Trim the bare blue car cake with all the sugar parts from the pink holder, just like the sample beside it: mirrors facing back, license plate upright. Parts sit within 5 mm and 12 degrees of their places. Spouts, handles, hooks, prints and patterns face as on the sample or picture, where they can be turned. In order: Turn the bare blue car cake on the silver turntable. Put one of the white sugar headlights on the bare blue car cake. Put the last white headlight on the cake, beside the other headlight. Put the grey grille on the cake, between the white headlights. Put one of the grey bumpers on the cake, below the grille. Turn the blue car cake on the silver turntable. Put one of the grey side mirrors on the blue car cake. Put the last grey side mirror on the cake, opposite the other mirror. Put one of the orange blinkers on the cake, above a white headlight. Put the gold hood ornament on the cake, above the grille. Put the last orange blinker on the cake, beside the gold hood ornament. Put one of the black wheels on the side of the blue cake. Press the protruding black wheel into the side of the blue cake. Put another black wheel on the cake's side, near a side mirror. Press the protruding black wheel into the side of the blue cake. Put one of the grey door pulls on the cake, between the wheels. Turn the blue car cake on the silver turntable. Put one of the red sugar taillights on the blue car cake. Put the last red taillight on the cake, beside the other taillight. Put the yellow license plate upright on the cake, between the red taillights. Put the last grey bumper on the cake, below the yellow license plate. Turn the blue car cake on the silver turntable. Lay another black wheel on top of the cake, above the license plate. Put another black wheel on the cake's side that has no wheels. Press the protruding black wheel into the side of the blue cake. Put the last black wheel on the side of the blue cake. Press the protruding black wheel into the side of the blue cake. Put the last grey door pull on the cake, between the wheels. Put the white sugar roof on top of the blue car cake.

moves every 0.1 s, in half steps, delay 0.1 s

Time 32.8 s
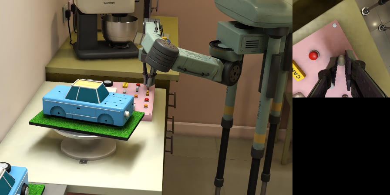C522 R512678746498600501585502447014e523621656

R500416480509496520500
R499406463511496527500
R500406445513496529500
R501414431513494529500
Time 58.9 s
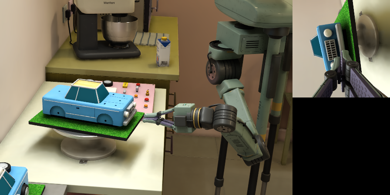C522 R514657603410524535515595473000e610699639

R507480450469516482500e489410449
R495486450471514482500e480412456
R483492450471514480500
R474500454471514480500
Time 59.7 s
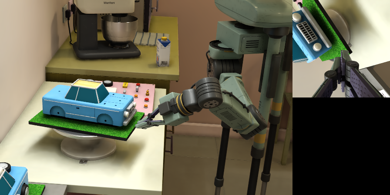C522 R506656584431564535526567430000e595665624

R451526481469514480500
R452528485469514482500
R451530489469514482500e462464499
R452530495469514482500
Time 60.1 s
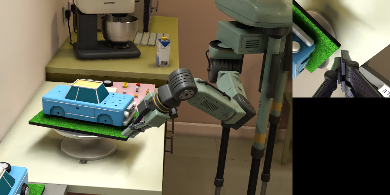C522 R495662580445580525525545414000e584655622

R457530502471512482500
R462530507473512483500
R476524508480510488500
R486516510485506493500
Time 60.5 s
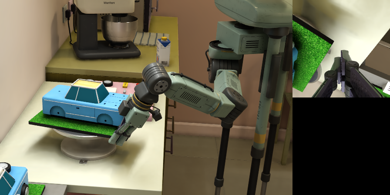C522 R487668581458590514521524405000e578652623

R495508505492502497500
hold
hold
R502500509
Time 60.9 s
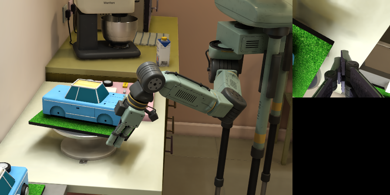C522 R487669582459591511520521404000e578652623

R507500518
R514500521500502498500
R520500524500504498500
R531500530499506496500
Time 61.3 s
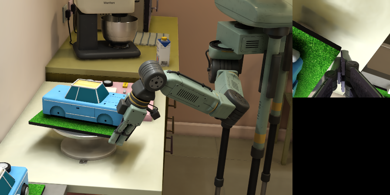C522 R490669587460591511519520404000e582655622

R541500542497508493500e541508499
R549498556496510491500e559494501
R552500569494512489500e567478500
R551500578494514487500
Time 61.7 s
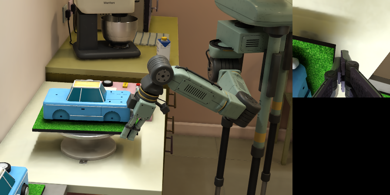C522 R501669600468594510513514402000e594654623

R543498585496514487500e558452507
R532498591497514485500e549436509
R525498594495514485500e525456507
R510502598496514487500e502480502
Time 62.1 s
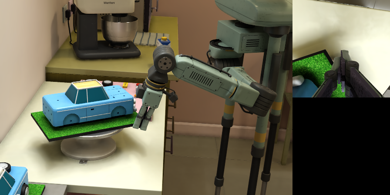C522 R507669618477597509505510401000e603645624

R499496595496514487500e491458502
R490498590496514487500e479442504
R483500582496514487500e465450504
R482500566496510491500e461472501
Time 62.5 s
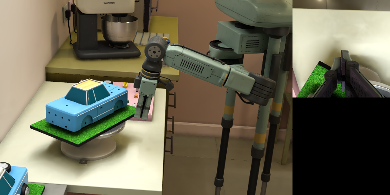C522 R505669638487599506496506400000e599635625

R480500551497508493500e462484499
R483498536499506496500e467486500
R487498528501504496500
R497498518500504498500
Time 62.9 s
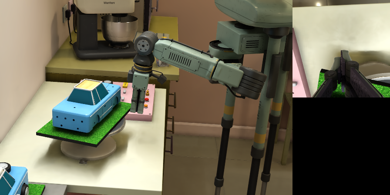C522 R502668647492600505491505401000e592632625

R505494507500502498500
R514488501500498498500
R516482499500492500527
R511476506500482500500
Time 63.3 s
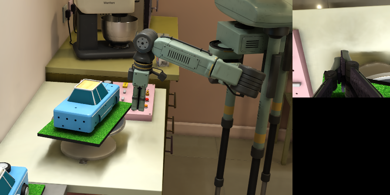C522 R504666647493600505493504400000e593630625

R503474517500472498500
R496478532500466498500e492462511
R495484540500464498500e490460512
R496488544500462498500e485462514
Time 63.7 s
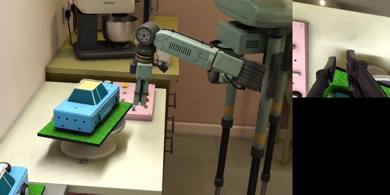C522 R504661655493600503521504402027e592623627

R494492544500462498500e486468512
R494494546502464498500e483466513
R493496548502462498500e481468513
R494496546500462498500e473490505
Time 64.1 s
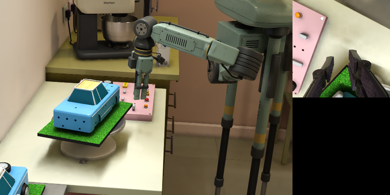C522 R502660665494600501548504412027e589616630

R494498546500464498500e467498502
R494498546502464498500e469494504
R494498546502462498500e465500502
R494502546500462498500e461506501
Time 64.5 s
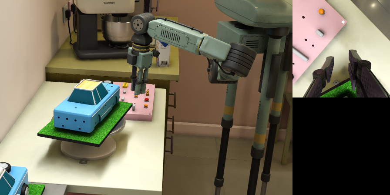C522 R501659675495600500571504429027e582615630

R492506545500462498500e457510500
R494508546503462496500e462500505
R494512544503462496500e463502503
R495520538500464498500e463512501
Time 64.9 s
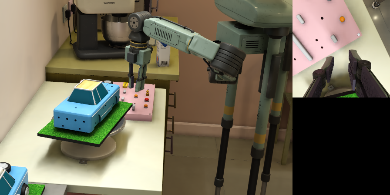C522 R499661683497600500586502449027e573616631

R494530533500464498500e471506503
R496536524500462498500e479506502
R497540516500462498500e479526494
R500544510502464498500e485530491
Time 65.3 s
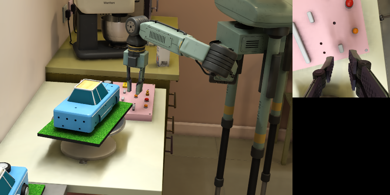C522 R498670690499600500598500479027e567619631

R499546504500466498500
R500546500500474500500
R500542500500486500500
R500526500500494500500
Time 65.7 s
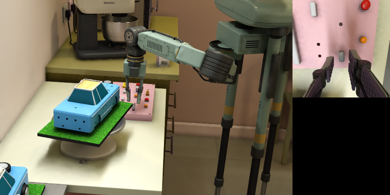C522 R498679690500600500600500495027e566622630

R500510500500498500500
hold
hold
R500512500
R500522500
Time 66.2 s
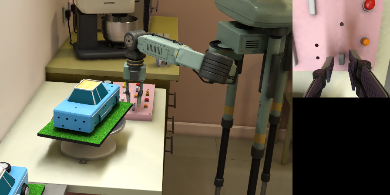C522 R498680690500600500600500496027e566623630

R500516500
R500504500
hold
hold
R500500500500500500473
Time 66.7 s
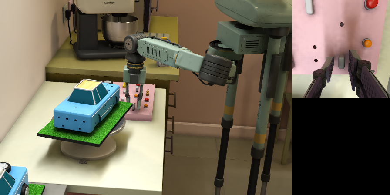C522 R498683690500600500600500496027e565624630

hold
hold
hold
hold
